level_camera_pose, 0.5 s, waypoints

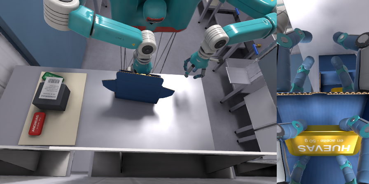R 63 638 398, -1 100 -8, 61 -6 -79, 62, tips 0 -38 123, 38 0 123, 0 38 123, -38 0 123. L 309 613 424, -7 99 -8, 63 -2 -78, 44, tips 0 28 123, 29 0 123, 0 -29 123, -28 0 123. Base. Camera 1649, 7 89 45, 100 -8 0
R516659350499600492561494421062t500500500i500500500m500500500r500500500 L577653356493599492563498422044t500500500i500500500m500500500r500500500 B500500500

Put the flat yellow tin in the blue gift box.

R515674348499600492561494421047t500527490i461500483m500462483r539500483 Li501500501r499500500
